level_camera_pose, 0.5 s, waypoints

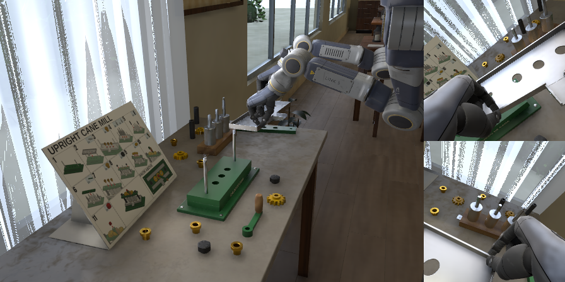R 183 414 1415, -13 97 -22, -86 1 51, 0, tips 14 42 124, 17 53 125, 7 45 63, -10 43 56, -22 42 50. L 144 415 1155, 5 100 7, 86 -1 -51, 0, tips 16 -48 121, 16 -60 123, 7 -45 63, -10 -42 56, -22 -42 51. Base. Camera 622, -1 37 93, 100 3 0
R546604604487597478414501551000t500500500i500500500m500500500r500500500l500500500 L536604539505600507586499449000t500500500i500500500m500500500r500500500l500500500 B500500500

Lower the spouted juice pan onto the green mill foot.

R523603581488597477411500545000t511540475i508463474m500499501r500499500 L518603516505600508589499455000t505470480i506530483r500499499
